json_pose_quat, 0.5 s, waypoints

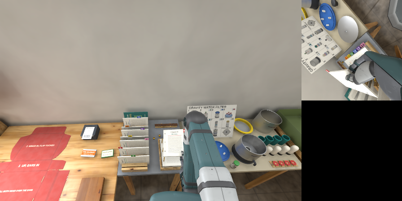R 422 37 184, 96 21 17, 19 -10 -98, 1, tips 14 38 124, 21 53 125, 4 54 125. Base. Camera 21 185 1028, 71 11 -70, 15 -99 0
{"arm": {"position": [0.422, 0.037, 0.184], "rotation": [0.562, -0.530, 0.369, -0.517], "gripper": 0.001, "thumb": [0.014, 0.038, 0.124], "index": [0.021, 0.053, 0.125], "middle": [0.004, 0.054, 0.125]}, "base": [0.000, 0.000, 0.000]}

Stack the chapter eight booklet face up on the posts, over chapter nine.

{"arm": {"position": [0.409, 0.051, 0.176], "rotation": [0.553, -0.565, 0.382, -0.479], "gripper": 0.000, "thumb": [0.015, 0.051, 0.120], "index": [0.021, 0.048, 0.122], "middle": [0.004, 0.050, 0.124]}, "base": [0.000, 0.000, 0.001]}
